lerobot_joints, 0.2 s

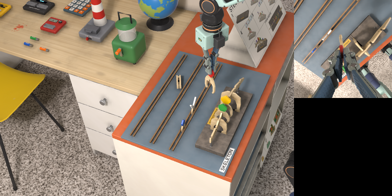R joints -6 21 -10 106 5 53 27, 491 -13 239, 0 1 -100, -54 -84 -1, 5. Torso joints 366. Base. Camera 106 1025 1277, 37 -58 -73, -88 -46 -9
{"j1.pos": -6.4, "j2.pos": 21.5, "j3.pos": -10.0, "j4.pos": 106.2, "j5.pos": 5.0, "j6.pos": 52.6, "j7.pos": 26.6, "grip.pos": 4, "t1.pos": 366.0, "forward.pos": 0.0, "left.pos": 0.0, "turn_left.pos": 0.0}

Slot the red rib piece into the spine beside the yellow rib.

{"j1.pos": -5.5, "j2.pos": 18.2, "j3.pos": -8.4, "j4.pos": 109.3, "j5.pos": 3.6, "j6.pos": 53.1, "j7.pos": 19.0, "grip.pos": 0, "t1.pos": 365.9, "forward.pos": 0.1, "left.pos": 0.0, "turn_left.pos": 0.0}
